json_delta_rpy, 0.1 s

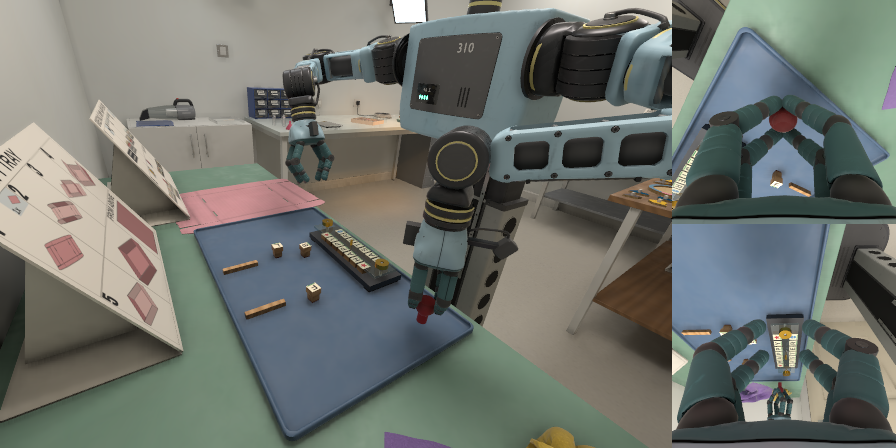R 330 -183 143, 0 34 -94, -100 0 0, 35, tips 19 -25 131, 19 26 131, -19 25 131, -19 -25 131. L 352 242 75, 0 0 -100, 76 65 0, 0, tips 20 6 130, 19 -10 130, -19 -7 131, -19 5 131. Base. Camera 671 471 374, -49 -75 -44, -85 52 6

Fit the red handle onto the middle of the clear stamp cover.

{"left": {"position": {"x": -2.1, "y": -19.7, "z": 6.1}, "rotation": {"roll": 0.0, "pitch": -0.1, "yaw": 3.0}, "thumb": {"thumb_x": -0.4, "thumb_y": -1.1, "thumb_z": -1.5}, "index": {"index_x": 0.0, "index_y": 1.5, "index_z": -0.5}, "middle": {"middle_x": 0.0, "middle_y": 2.3, "middle_z": -1.2}, "ring": {"ring_x": 0.0, "ring_y": -2.2, "ring_z": -1.0}}}
